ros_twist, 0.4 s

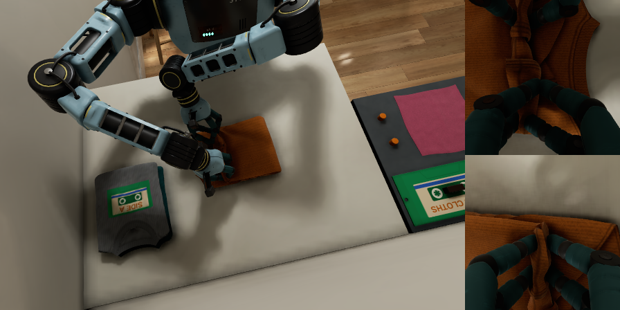R 487 -102 35, 1 38 -93, -3 -93 -38, 3, tips 18 -9 131, 19 10 130, -19 8 130, -19 -11 132. L 371 -121 44, 44 18 -88, -3 -98 -21, 0, tips 18 2 131, 19 -7 133, -19 -26 130, -19 -11 123. Base. Camera 716 -105 754, -35 5 -93, 24 97 -4

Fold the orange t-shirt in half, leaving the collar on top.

right_twist: {linear: {x: 0.000, y: 0.012, z: 0.024}, angular: {x: -0.03, y: 0.00, z: 0.00}}
right_gripper: {position: 0.000}
right_thumb: {thumb_x: 0.000, thumb_y: 0.000, thumb_z: 0.000}
right_index: {index_x: 0.000, index_y: 0.000, index_z: 0.000}
right_middle: {middle_x: 0.000, middle_y: 0.000, middle_z: 0.000}
right_ring: {ring_x: 0.000, ring_y: 0.000, ring_z: 0.000}
left_twist: {linear: {x: 0.000, y: 0.012, z: 0.027}, angular: {x: -0.02, y: 0.00, z: 0.00}}
left_gripper: {position: 0.000}
left_thumb: {thumb_x: 0.000, thumb_y: 0.000, thumb_z: 0.000}
left_index: {index_x: 0.000, index_y: 0.000, index_z: 0.000}
left_middle: {middle_x: 0.000, middle_y: 0.000, middle_z: 0.000}
left_ring: {ring_x: 0.000, ring_y: 0.000, ring_z: 0.000}
cmd_vel: {linear: {x: 0.000, y: 0.000}, angular: {z: 0.000}}
